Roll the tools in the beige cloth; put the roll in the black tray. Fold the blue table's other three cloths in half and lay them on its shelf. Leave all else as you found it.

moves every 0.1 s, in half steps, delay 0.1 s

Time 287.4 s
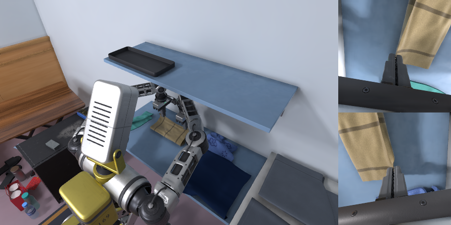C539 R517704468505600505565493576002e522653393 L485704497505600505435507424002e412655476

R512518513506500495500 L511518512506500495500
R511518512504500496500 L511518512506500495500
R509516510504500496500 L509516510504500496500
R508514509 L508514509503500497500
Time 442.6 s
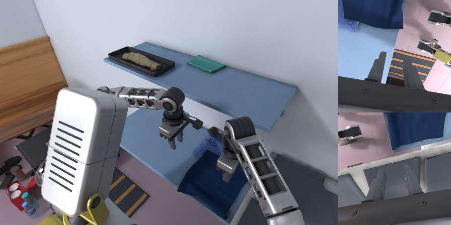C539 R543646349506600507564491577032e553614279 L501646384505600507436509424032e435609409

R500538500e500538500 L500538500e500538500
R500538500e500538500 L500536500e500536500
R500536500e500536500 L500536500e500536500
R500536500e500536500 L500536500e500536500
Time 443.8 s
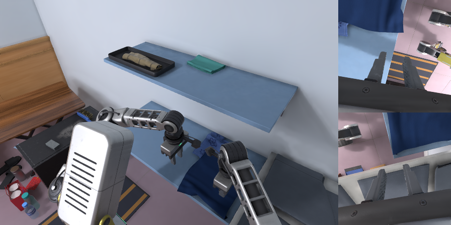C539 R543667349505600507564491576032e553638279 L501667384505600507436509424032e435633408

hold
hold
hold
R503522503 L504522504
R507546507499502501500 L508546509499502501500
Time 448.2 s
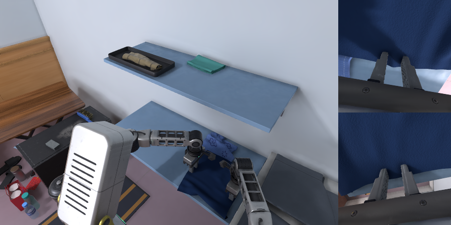C539 R564718372500600500566500575026e556658300 L523718408500600500434500425027e451663407

hold
L500506500
R500506500500500500494 L500506500499500501494
hold
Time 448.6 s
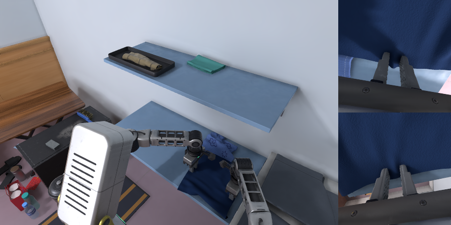C539 R564718372500600501566499575016e556658300 L523718408501600500434501424015e451663407

R501508499
hold
R500508500497500500494 L500506500500500500495
hold
hold
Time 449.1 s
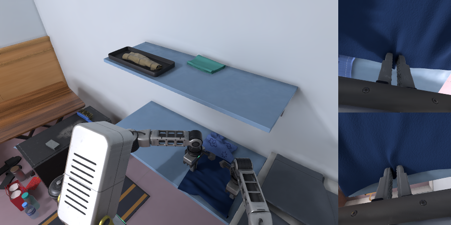C539 R564718372500600500566499575010e556658300 L523718408501600500435501424011e451663407

hold
R501506499500500500497 L500504500500502503497
hold
R500508500 L500506500500500500500
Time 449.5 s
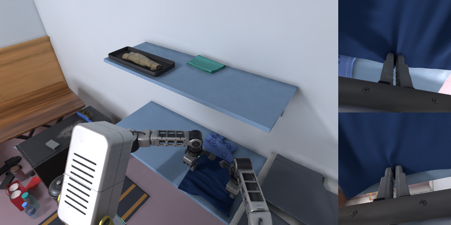C539 R564718372501600500566499575006e556658300 L523718408500600500434500425006e451663407

hold
hold
hold
hold
hold
L500508500
hold
hold
hold
hold
hold
L500506500
hold
hold
hold
hold
L500508500
hold
hold
hold
L499506501
hold
hold
L500508500
hold
hold
L500506500
hold
hold
hold
hold
hold
L500508500
hold
hold
L500506500
hold
hold
hold
L500508500
hold
hold
L500506500
hold
hold
hold
hold
L500508500
hold
hold
hold
L500506500
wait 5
R501504499499498501500 L499502501
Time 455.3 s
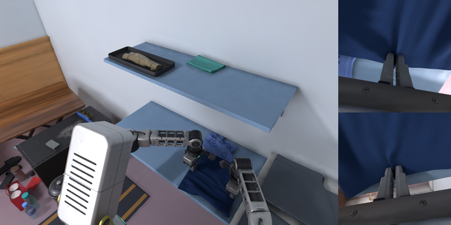C539 R564718372501600500566499575006e556658300 L523718408501600500434501425006e451663407

R500498497 L499498501
R500492497499500501500 L499490499500500503500
R499484499 L499482499
R499476499 L497476497
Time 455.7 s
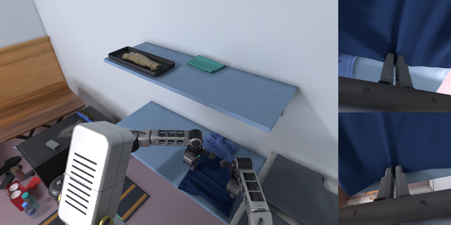C539 R564716371500600500566500575006e556658300 L523716408500600500434500425006e451663407

R496472496 L495472497
R493468493 L493468493
R491464490 L492464488
R489464488 L488464487
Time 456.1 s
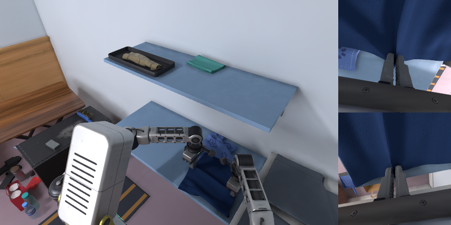C539 R563710370500600500565500576006e556655299 L522710407500600500434500425006e450660407

R490466485 L487466485
R484466482 L483466481
R479464476 L479466476
R476466473 L476466473e481474509
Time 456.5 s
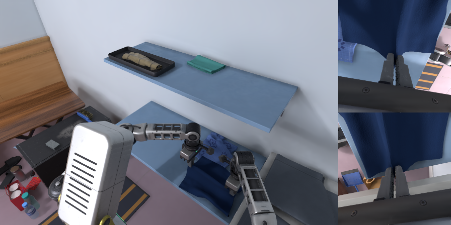C539 R560702366500600500566500575006e556652295 L518702403500600500434500425006e447656409

R476470473 L475470472
R482476476 L480478478
R488484484 L487484485
R493492493 L493492493
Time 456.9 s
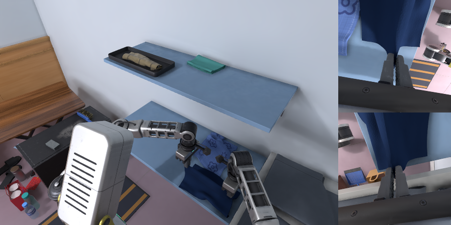C539 R555696361500600500566500575006e556649290 L514696397500600500434500425006e444651410

hold
hold
L500500500
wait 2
R495492494 L495492494501500499500
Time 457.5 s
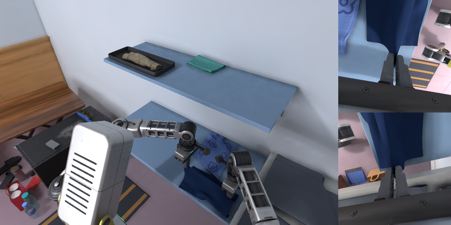C539 R554695360500600500566500576006e556649289 L513695397500600500434500425006e443651411

R489482488501500499500 L489482488
R483468481504500496500 L483468481504500496500
R479460476506500495500 L477460475506500495500
R477456475506500495500 L477454475506500495500
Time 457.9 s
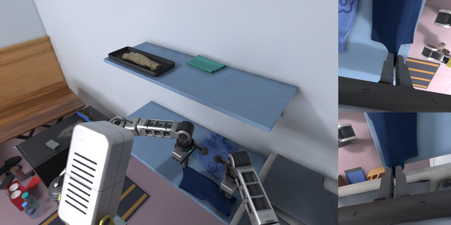C539 R552690357502600502566497575006e556648286 L510690393502600503434503425006e441648411

R482456476506500495500e495480470 L480454478506500495500
R484452479507500493500 L483452481507500493500
R486448481509500492500 L484450482509500492500
R487448482510500491500 L487450482509500492500e486464491
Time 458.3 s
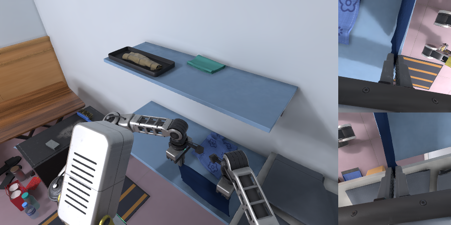C539 R548679352507599508565490575006e555644280 L506679388507599508435511425006e438642411

R488452484510500491500 L488450484509500492500
R492462488507500493500 L491460487507500493500
R495474494504500496500 L495474491506500495500
R497488497 L497488497
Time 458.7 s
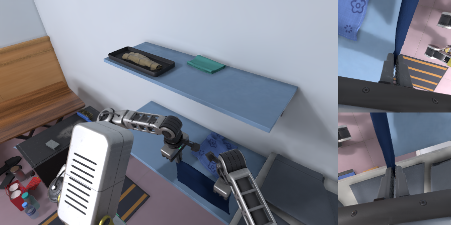C539 R545670349513598515564480574006e554641275 L504670385513598514436519426006e435635410

R499496499 L500496500501500501495
hold
L500502500500502500500
hold
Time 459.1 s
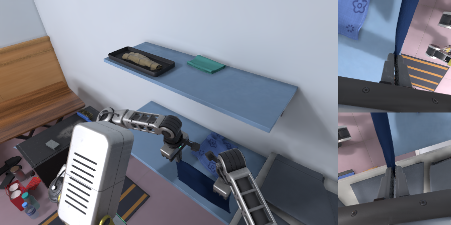C539 R545669349513598515564480574006e554640275 L503669385513598515436520426004e435634409

hold
hold
hold
R500500500501500499500
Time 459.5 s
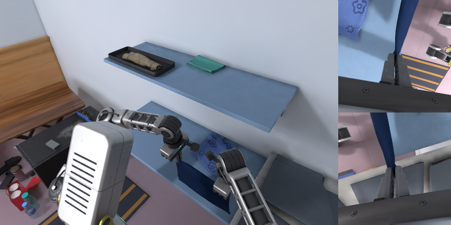C539 R545669349513598515564480574006e554640275 L503669385513598515435520427004e435635409

hold
hold
hold
hold
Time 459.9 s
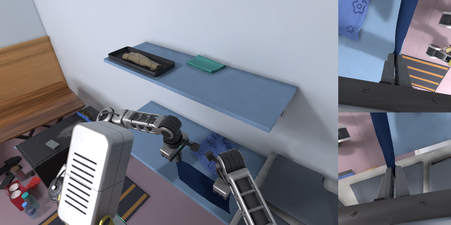C539 R545669349514598516564479574006e554640275 L503669385513598515435520427004e435635409

hold
hold
hold
hold
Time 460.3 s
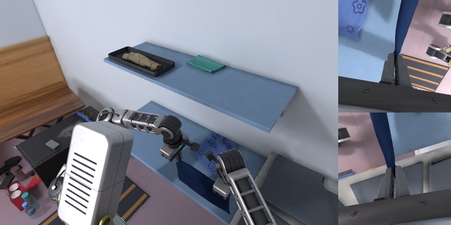C539 R545669349514598516564479574006e554640275 L503669385513598515435520427004e435635409

hold
L500498500
R501496499 L500494500
R501488499e499484499 L500488500e499484499
R500478500e499474499 L500480500e497474500
R500470500e500468500 L500472500e499470501
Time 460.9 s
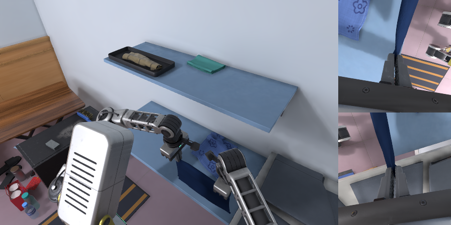C539 R545668349514598516564479574006e553639274 L503667385513598515435520427004e435633409

R500466500e500464500 L500464500e500466500
R500458500e499460501 L500456500e500460500
R500452500e500456503 L500450500e500456497
R500450500e499456501 L500452500e499456499
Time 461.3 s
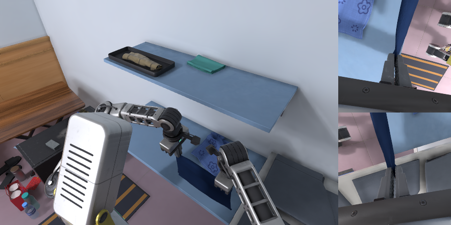C539 R545659349514598516564479574006e553631274 L503659385513598515435520427004e435625409

R500456500e499458501 L500458500e500458500
R500458500e500458500 L500458500e500458500
R500460500e500458500 L500458500e500458500
R500460500e500460500 L500460500e500460500
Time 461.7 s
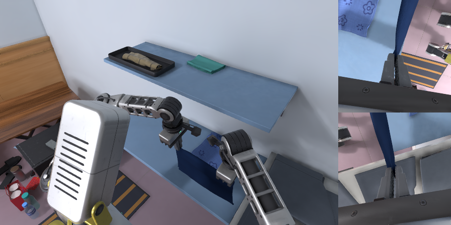C539 R545649349514598516564479574006e553621275 L503649385513598515435520427004e435616408

R500462500e500462500 L500462500e499462501
R500460500e500460500 L500460500e500460500
R500460500e500460500 L500460500e499460501
R500458500e500460500 L500460500e500458500
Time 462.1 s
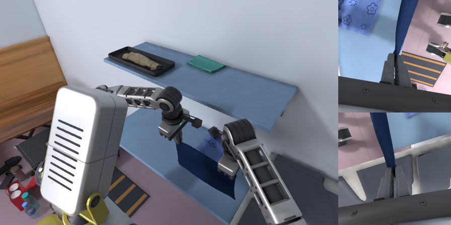C539 R545640349514598516564479574006e553612275 L503640385513598515435520427004e435607408

R500460500e500460500 L500462500e499460501
R500460500e500458500 L500458500e500460500
R500460500e500460500 L500460500e500460500
R500462500e500460500 L500462500e499460501
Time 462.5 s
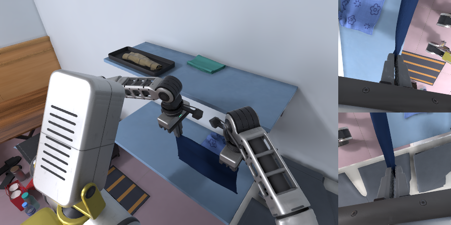C539 R545631349514598516564479574006e553603275 L503631385513598515435520427004e435597408

R500460500e500460500 L500460500e499458501
R500458500e500458500 L500456500e500458500
R500458500e500458500 L500456500e500458500
R500458500e500458500 L500458500e500458500
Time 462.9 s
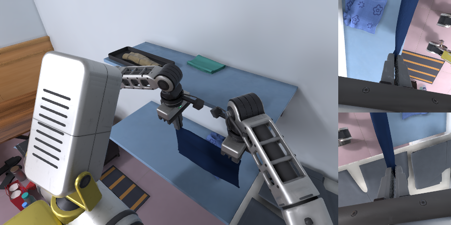C539 R545622349514598516564479574006e553594275 L503622385513598515435520427004e435588408

R500458500e500458500 L500460500e499458501
R500458500e500458500 L500458500e499458501
R500458500e500458500 L500458500e500458500
R500458500e500458500 L500458500e500458500
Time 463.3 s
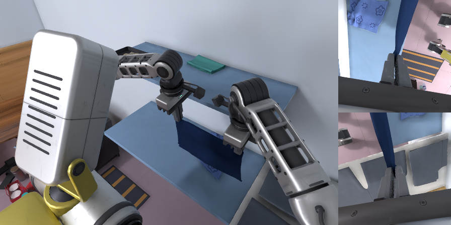C539 R545612349514598516564479574006e553585275 L503612385513598515435520427004e435579409

R500458500e500458500 L500458500e500458500
R500460500e500458500 L500460500e499458501
R500460500e500458500 L500460500e499458501
R501462499e500460497 L499462501e499460501
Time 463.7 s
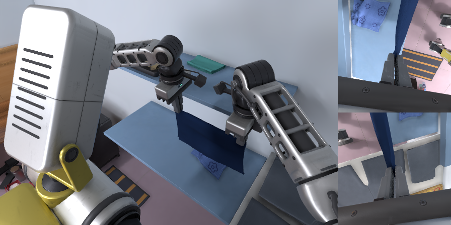C539 R545603349514598516564479574006e553575275 L503603385513598515435520427004e435569409

R500468500e500462497 L499468501e499464501
R500474500e501468499 L500476500e500470503
R500482500e501480499 L501482501e501480501
R500492500
